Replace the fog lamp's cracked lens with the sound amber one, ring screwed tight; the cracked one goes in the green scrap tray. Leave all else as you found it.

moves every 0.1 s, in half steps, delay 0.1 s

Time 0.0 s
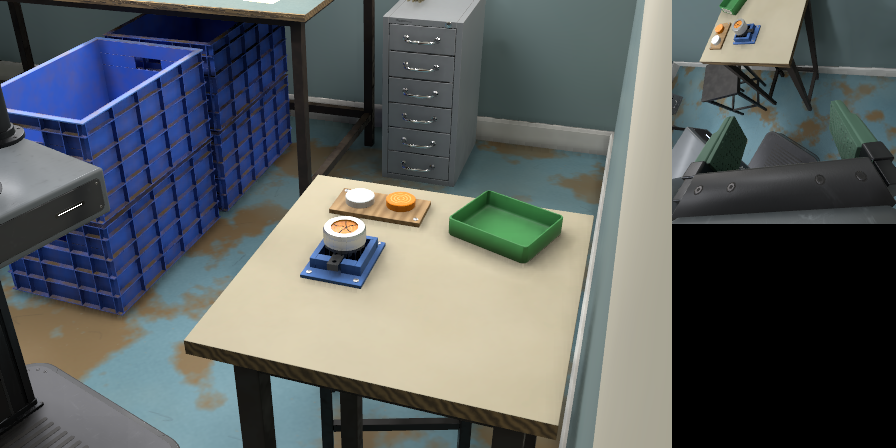C531 R389599433581557511501517401094e354520495

hold
B502500504
B506500515
B511500530
B517501544
R502500500 B521501554
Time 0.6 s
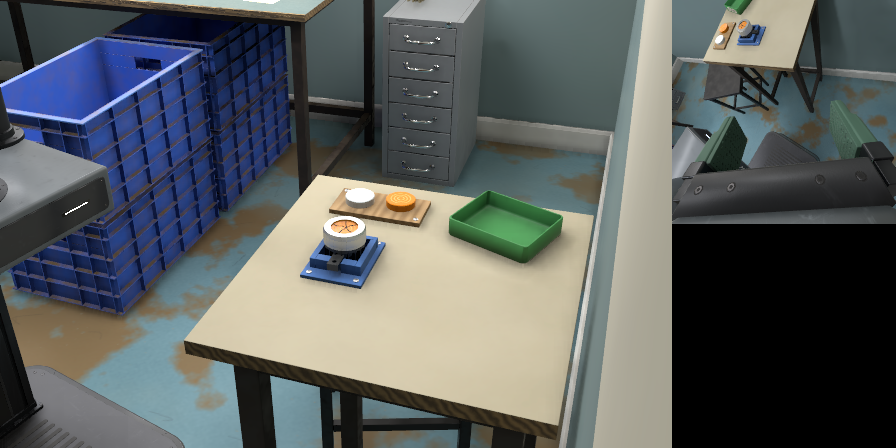C531 R399599434580557518510517402094e360520494

R504500501 B525501562
B528502569
B528502572
B527502569
B527502565
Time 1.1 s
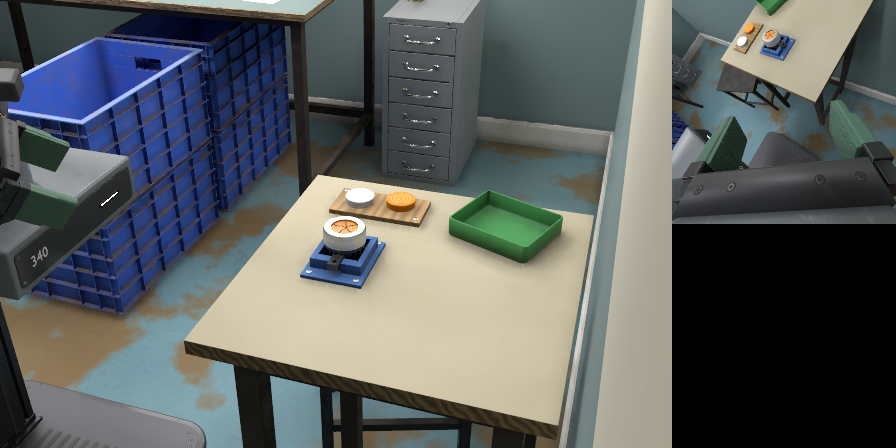C531 R433599445573557538535517408094e378520491

B524501559
B520501549
B516501540
B511501527
B505500511
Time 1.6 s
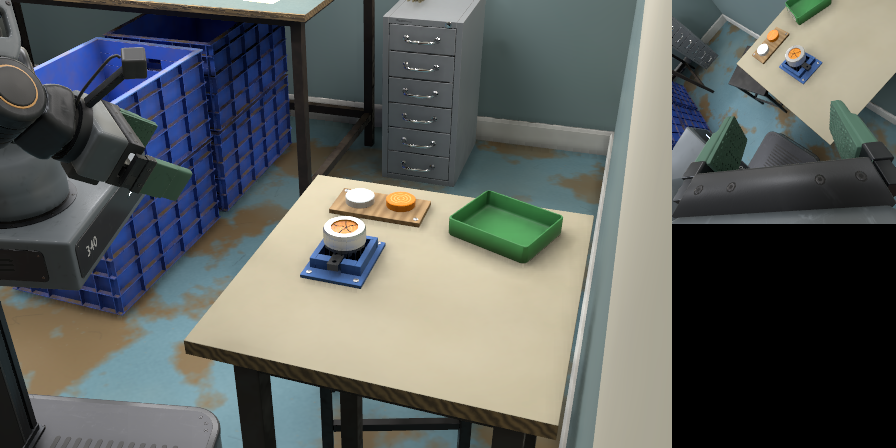C531 R454599456565558550551517415094e392520492

R496500497
hold
hold
hold
R526502503496504499500
